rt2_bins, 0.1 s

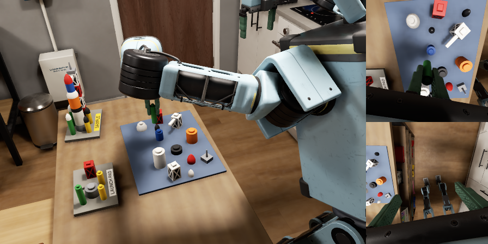R 432 2 344, 0 0 -100, 0 -100 0, 110. L 479 402 146, 0 1 -100, -51 -86 -1, 18. Base. Camera -395 772 768, 71 -39 -58, -52 -85 -6

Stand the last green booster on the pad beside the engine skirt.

0 128 128 128 128 128 128 0 123 146 128 128 128 132 255 128 128 128
